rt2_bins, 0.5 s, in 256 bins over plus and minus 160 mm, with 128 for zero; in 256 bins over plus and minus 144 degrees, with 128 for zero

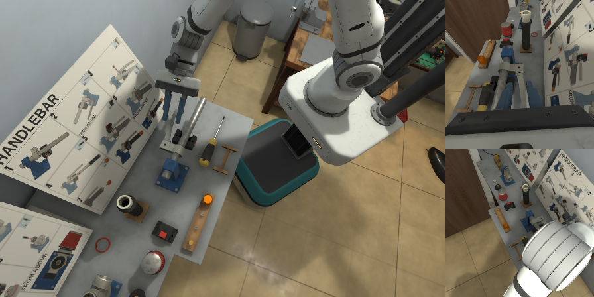R 564 -149 135, 54 56 -63, 72 -69 0, 26. Camera 685 174 745, -30 -26 -92, -85 52 13

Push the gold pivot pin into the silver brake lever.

0 141 202 140 119 138 111 190
